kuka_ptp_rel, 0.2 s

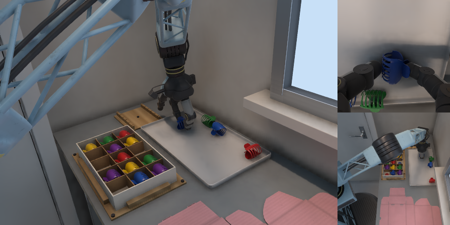R joints 25 56 43 87 -50 51 -19, 843 17 36, 10 -4 -99, 59 81 3, 34, tips 0 -30 176, 30 120 161, 0 27 178, -30 119 162. Torso joints 459. Base. Camera 47 -392 527, 77 45 -46, 47 -88 -8

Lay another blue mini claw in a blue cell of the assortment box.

GRIP(33.3)
SET_thumb({thumb_x 0.0, thumb_y -1.6, thumb_z 0.0})
SET_middle({middle_x 0.0, middle_y 1.9, middle_z 0.8})
SET_ring({ring_x 0.0, ring_y -0.9, ring_z 1.2})
